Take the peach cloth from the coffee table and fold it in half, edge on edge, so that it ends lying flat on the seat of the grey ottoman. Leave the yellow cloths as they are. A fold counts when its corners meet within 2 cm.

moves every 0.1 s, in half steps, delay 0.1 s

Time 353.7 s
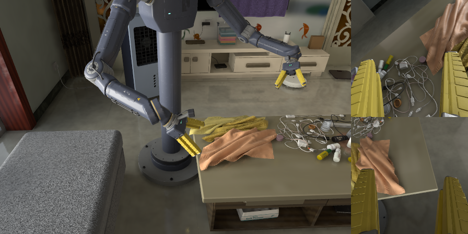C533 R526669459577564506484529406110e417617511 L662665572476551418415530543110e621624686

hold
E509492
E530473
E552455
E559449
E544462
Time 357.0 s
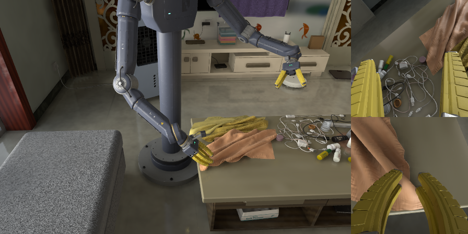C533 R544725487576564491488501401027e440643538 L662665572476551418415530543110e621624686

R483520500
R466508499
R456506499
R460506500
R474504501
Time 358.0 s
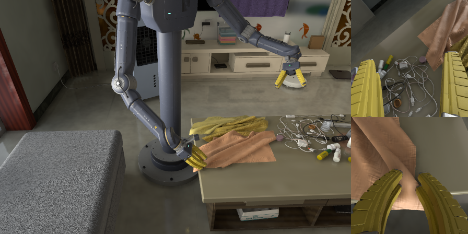C533 R536729487576564491488500401027e437644539 L662665572476551418415530543110e621624686

R496460501503502499533
R489462496510510497500
R482478498521516495500
R475490493526520492500
R474498495527522490500
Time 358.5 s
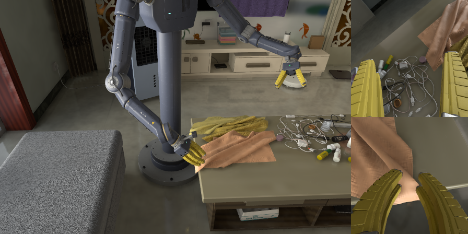C533 R532722486577563491480511403034e429642538 L662665572476551418415530543110e621624686

R472500494526524492500
R472498494524524492500
R472498494524522492500
R472500494526522492500
R475502493526522492500
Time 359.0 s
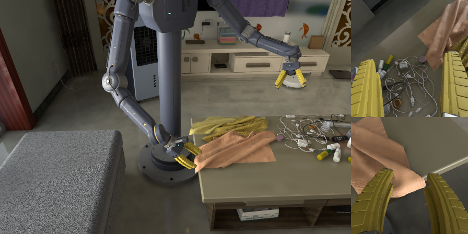C533 R525722484579560489461536415061e424643541 L662665572476551418415530543110e621624686

R478504496526522492500
R486506497526522492500
R490510499528522493500
R491514501528520493500
R491514501528520493500
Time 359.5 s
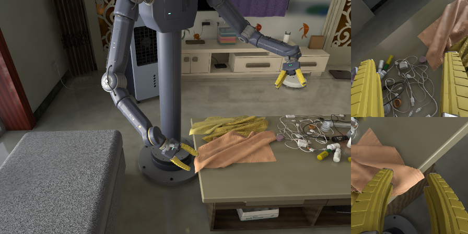C533 R520724483581558488449558437061e423644544 L662665572476551418415530543110e621624686

R492514499528520493500
R492514499528520493500
R494514500528520493500
R492512499528520493500
R492512499528522493500e511508512
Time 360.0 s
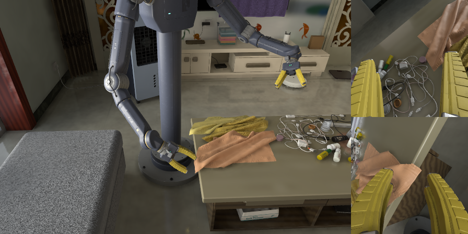C533 R518728483582555488444575466061e425645546 L662665572476551418415530543110e621624686

R492514499528522493500
R494516500528520493500
R492512497525520494500
R492512499525520494500
R493514502525518494500
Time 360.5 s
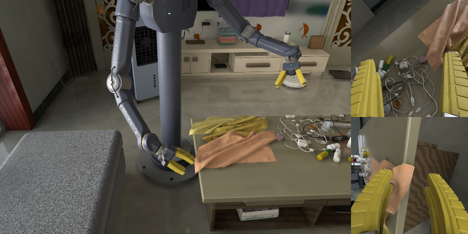C533 R516731483583554485445584498061e428647548 L662665572476551418415530543110e621624686

R497508501517512495500
hold
R498500499
hold
hold
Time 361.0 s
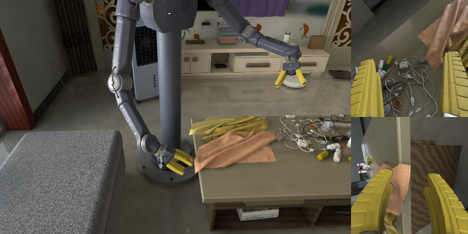C533 R515733483583553485448585510061e429647548 L662665572476551418415530543110e621624686

hold
R521510501
R542520502
R552520502
R546518502
R540512501
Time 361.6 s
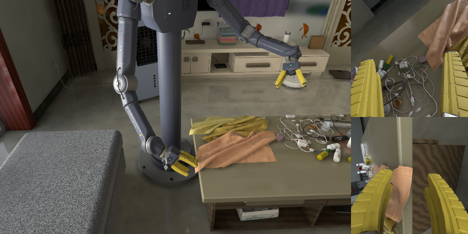C533 R522736483584553485448585510061e438648547 L662665572476551418415530543110e621624686

R534504501
R528496499
R522492499
R506492500
R493494502
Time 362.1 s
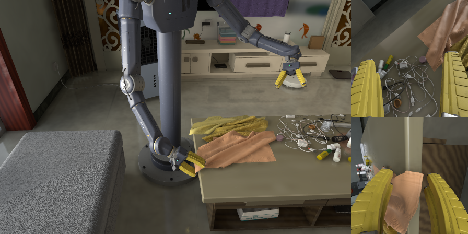C533 R531736484583553485448585510061e445648546 L662665572476551418415530543110e621624686

R489496500
hold
hold
hold
R500500500500500500460
R500500500500500500460
R500500500500500500460
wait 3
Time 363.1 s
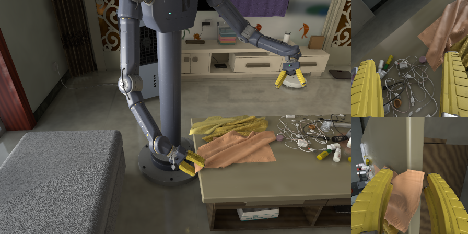C533 R530735484583553485448585510061e443648546 L662665572476551418415530543110e621624686

hold
R500500500500500500460
R500500500500500500460
R502498501500500500490
R506496500501500498490
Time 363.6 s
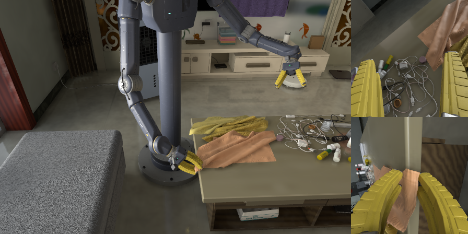C533 R529736484583554485447584510021e443648546 L662665571476551418415530543110e621624685

R509496499501500498493
hold
R508502501500500500494
R506500502501500498491
R508498501501500498494
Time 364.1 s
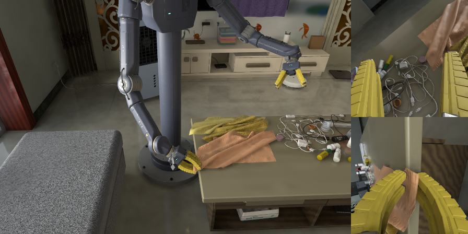C533 R529736484583554485447584510011e442648546 L662665572476551418415530543110e621624686

hold
hold
R508500503500502500495
hold
R510500501501500498500
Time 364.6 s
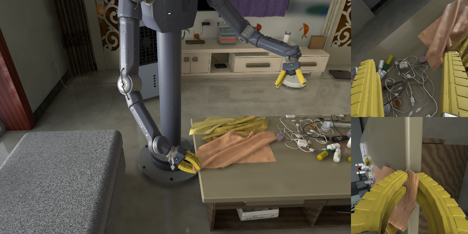C533 R529735484583554485447584510006e442648546 L662665572476551418415530543110e621624686

hold
R510502501
hold
R510502501500502500490
hold
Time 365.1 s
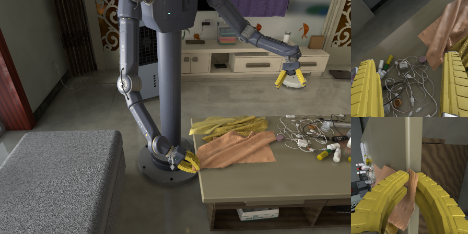C533 R529735484583553485448585510002e442648546 L662665572476551418415530543110e621624686

hold
hold
hold
hold
hold
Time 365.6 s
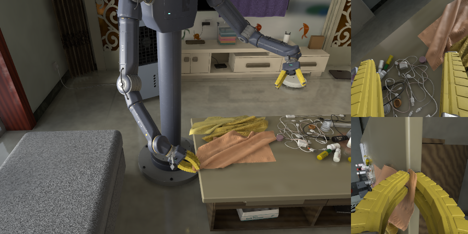C533 R528735484583553485447584510000e441648546 L662665572476551418415530543110e621624686

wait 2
Re507496487
Re501490479
Re496486469
Re491480459
Re488476449
Re485470441
Re482464432
Re479460422
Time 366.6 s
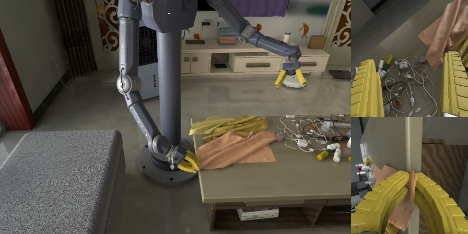C533 R528735484583553485447585510000e441648546 L662665572476551418415530543110e621624686

R510500501e473454414 L498500499501498503460
R506478500e455454424 L488500498502492513460
R502452501e437458444 L477500498502484524460
R504434499503500499500e438464461 L470498496504480531500
R499434502501498498500e442464467 L470498496504480531460
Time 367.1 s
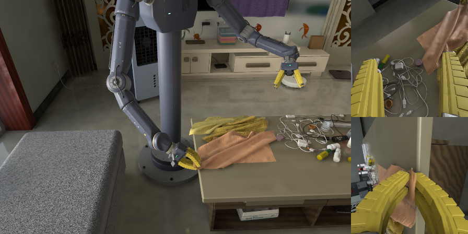C533 R529728484583553484448585510000e431640533 L658665571477550416408518536100e620624687

R506428500496498501500 L466498494501482526460
R516420502488498504500 L462498493499486521463
R528414504480496508500 L458498492496492511500
R537408503475494510500 L453500490494494504500
R542404502473494511500e517406404 L451500489493496502500
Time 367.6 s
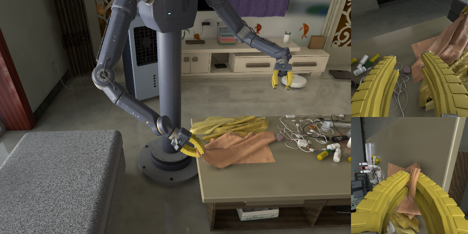C533 R534707484581555480444583499000e419625519 L648665569479545413403500524045e616626692

R544404503472494513500e530412417 L451500489491496501500
R545406505471494515500e538418429 L451500489493496502500
R546402502471494515500 L453500490493496502500
R548402502472494513500 L451498489493496502500
R548402502472494513500 L451498489493496502500
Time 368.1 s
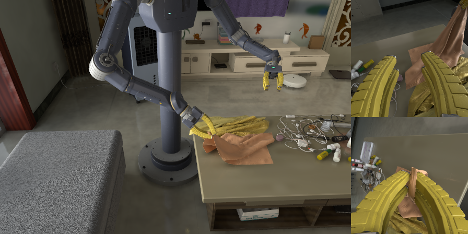C533 R545680485575557468435572475000e427602497 L635665566482539410402500519044e608631695

R546400502471494515500 L451500489493496502500e461524503
R543398498474496514500 L450500486493496502500e457528502
R536396496482502515500 L448500486493496502500
R526396492487508519500 L448498484493496502500
R524394492489512519500e554424473 L449500482493496502500
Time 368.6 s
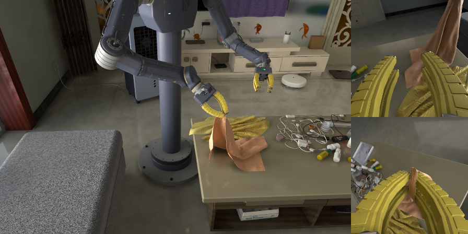C533 R556653485568559456426554460000e439585487 L621665562485533407401500516044e597637696

R522392493491512518500e556422475 L450500480492496499500
R520392490491512518500e555424482 L447500481494498500500
R520390490491514518500e558422487 L447498481493498502500
R520390490491514518500e561418490 L450500480493496502500
R520392490491514518500e561414494 L447500481494496500500
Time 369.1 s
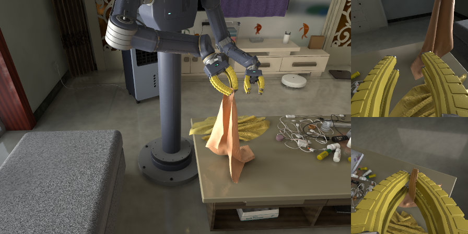C533 R561623483551565444414537464000e453564481 L607664556488526404401500512044e586644695

R520392490491514518500e562412499 L447500481494496500500
R522392491490512518500e562408505 L449500482493496502500
R520390490490512518500 L449498482493496502500
R520390490491514518500 L449498482493496502500
R520390490491514518500 L447500481494496500500
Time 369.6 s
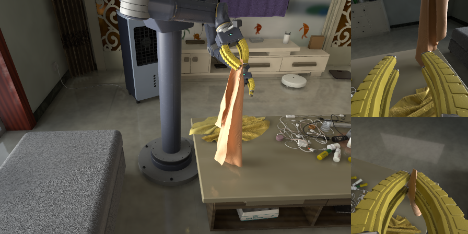C533 R565594481533566433406518471000e469540482 L593664551492520402400500508044e571650691

R520390492491514518500 L447500481494496500500
R518392492491514518500 L447500481493496502500
R517398493492512516500 L453500483493496502500e446510485
R510438495494508511500 L470500489e465506490
Le489502496
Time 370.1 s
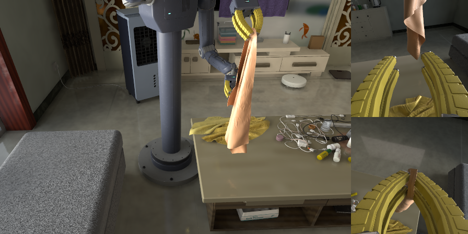C533 R570566479515565425402501482000e482514490 L579664546495514401400500505044e556653687

hold
R500502500
hold
hold
hold
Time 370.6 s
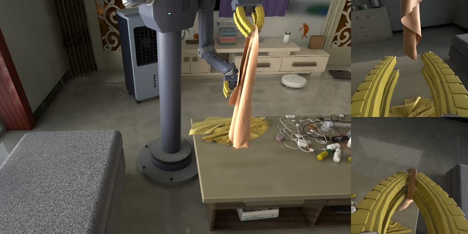C533 R570565479513564425402500483000e484511491 L579664546495514401400500505044e554654686

hold
hold
hold
hold
hold
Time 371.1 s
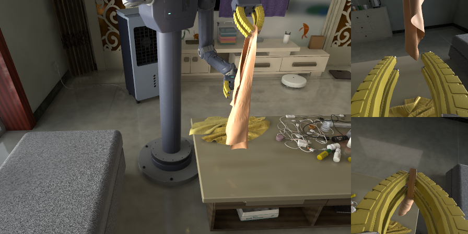C533 R570565479514564425402500483000e484511491 L579664546495514401400500505044e555654686

hold
hold
hold
hold
hold
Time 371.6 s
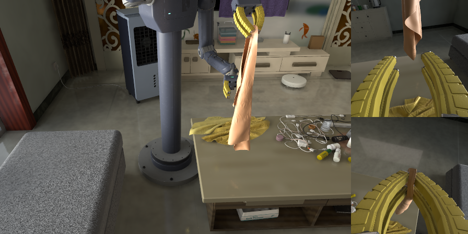C533 R570566479514564425402500483000e484511491 L579664546495514401400500505044e555654686

hold
hold
hold
hold
hold
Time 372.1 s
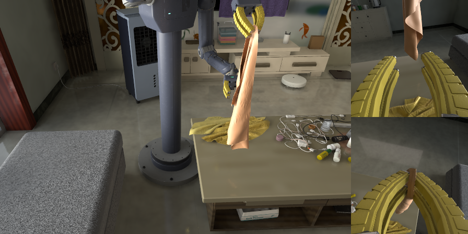C533 R570566479514564425402500482000e483511491 L579664546495514401400500505044e555654686

hold
hold
hold
hold
hold
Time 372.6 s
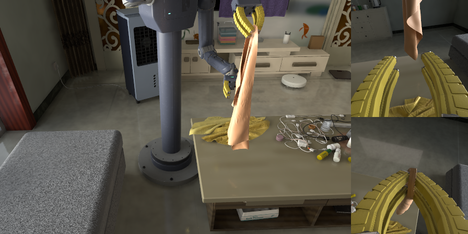C533 R570566479514564425402500483000e483511491 L579664546495514401400500505044e555654686

hold
hold
hold
hold
hold
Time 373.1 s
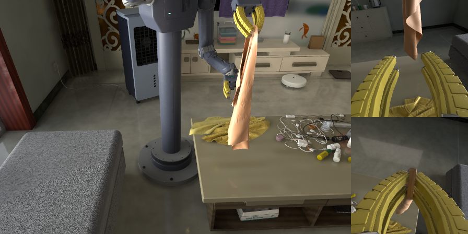C533 R570566479514564425402500482000e484511491 L579664546495514401400500505044e555654686

hold
hold
hold
hold
hold
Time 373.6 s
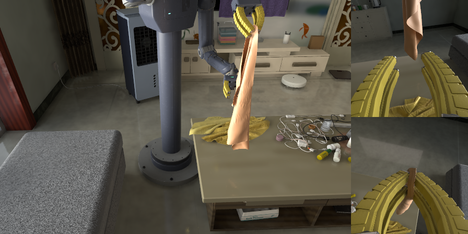C533 R570566479514564425402500482000e483511491 L579664546495514401400500505044e555654686

hold
hold
hold
hold
hold
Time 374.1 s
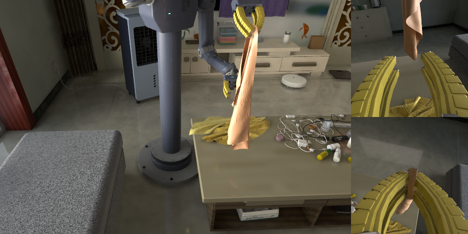C533 R570566479514564425402500483000e484511491 L579664546495514401400500505044e555654686

hold
hold
hold
hold
hold
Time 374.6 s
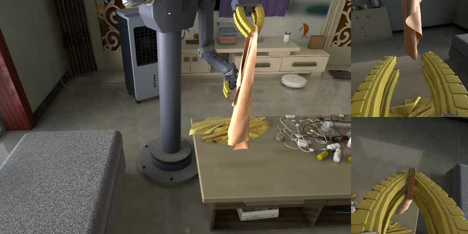C533 R570566479514564425402500482000e484511491 L579664546495514401400500505044e555654686

hold
hold
hold
hold
hold
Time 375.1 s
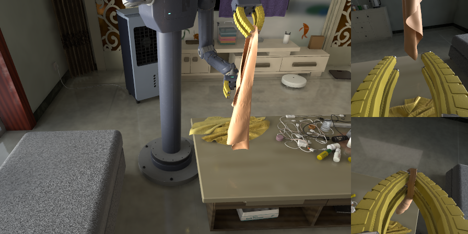C533 R570566479514564425402500483000e483511491 L579664546495514401400500505044e555654686

hold
hold
hold
hold
hold
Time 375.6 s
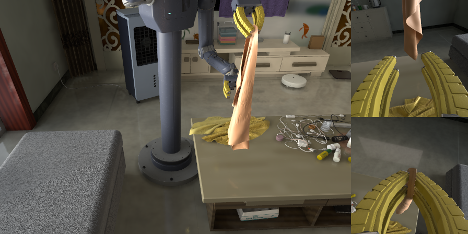C533 R570566479514564425402500482000e483511491 L579664546495514401400500505044e555654686

hold
hold
hold
hold
hold
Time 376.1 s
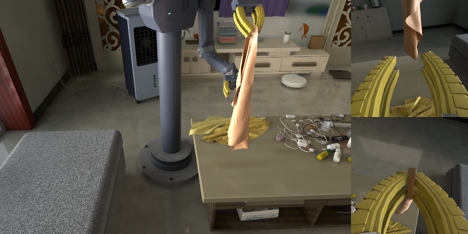C533 R570566479514564425402500482000e483511491 L579664546495514401400500505044e555654686

hold
hold
hold
hold
hold
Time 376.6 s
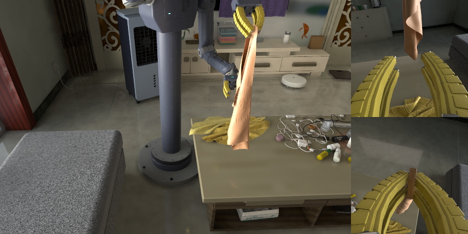C533 R570566479514564425402500483000e483511491 L579664546495514401400500505044e555654686

hold
hold
hold
hold
hold
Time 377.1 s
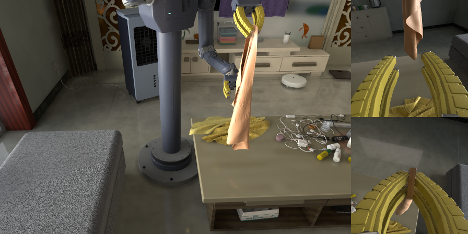C533 R570566479514564425402500483000e483511491 L579664546495514401400500505044e555654686

hold
hold
hold
hold
hold
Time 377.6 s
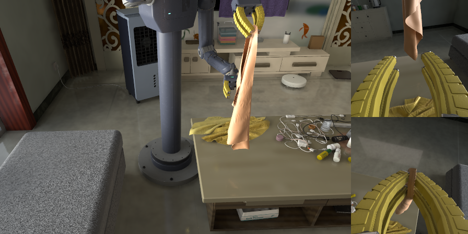C533 R570566479514564425402500483000e484511491 L579664546495514401400500505044e555654686

hold
hold
hold
hold
hold
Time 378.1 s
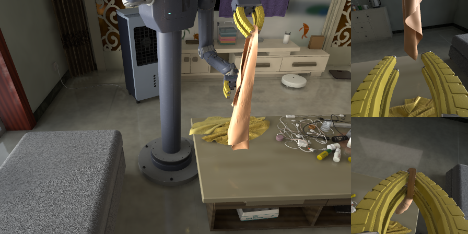C533 R570566479514564425402500483000e484511491 L579664546495514401400500505044e555654686

hold
hold
hold
hold
hold
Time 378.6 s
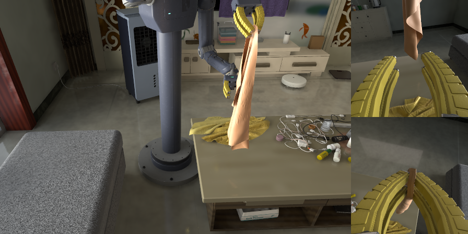C533 R570566479514564425402500482000e483511491 L579664546495514401400500505044e555654686

R500500500500484500500
R502500501500468500500
R500500500500462500500
R502498501500462500500
R502498501501462498500
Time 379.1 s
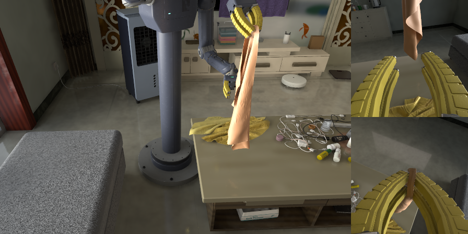C533 R570565479530564429408500461000e476517487 L579664546495514401400500505044e555654686

R500500500501462498500
R502500501500462500500
R502500501498462499500
R501502503501462498500
R501500503501462498500
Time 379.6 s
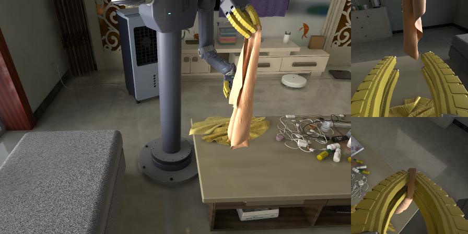C533 R571565479552564444427500432000e461528482 L579664546495514401400500505044e555654686

R502498501500462500500
R500500500500464500500
R500500500501464498500
R501500503501462498500
R499500502500462500500
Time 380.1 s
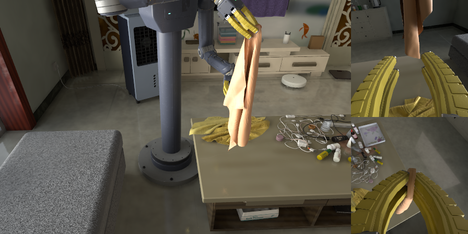C533 R571565479569564466455500411000e448536480 L579664546495514401400500505044e555654686

R499500502500462500500
R501500503498462499500
R499500502498462499500
R499500502500462500500
R499500502500462500500
